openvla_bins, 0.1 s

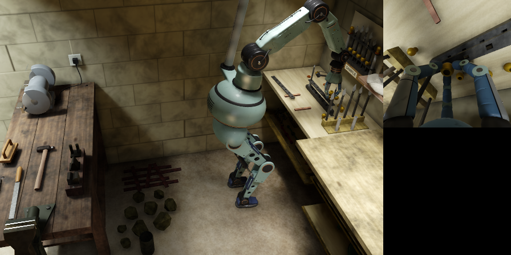R 822 -193 2137, -5 86 51, 74 -30 59, 24, tips 0 -19 146, 18 10 146, -17 10 146. Base. Camera 1963, 0 -79 -62

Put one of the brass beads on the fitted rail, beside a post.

128 129 129 128 128 128 16 128 128 128 128 128 128 128 128 128 128 128 128
